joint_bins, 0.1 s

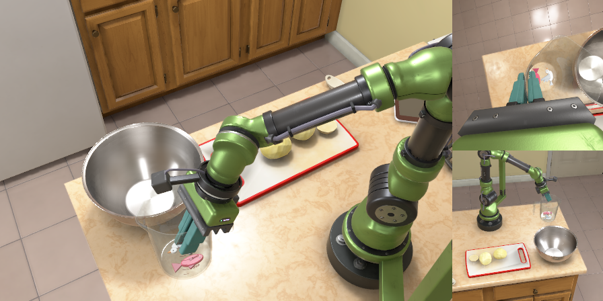R joints 6 -7 26 120 5 50 138, 339 172 232, 33 30 -90, 63 -78 -3, 9. Camera 199 541 930, 12 -63 -77, -98 -19 0

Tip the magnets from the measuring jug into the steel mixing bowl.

132 134 119 113 133 148 115 18
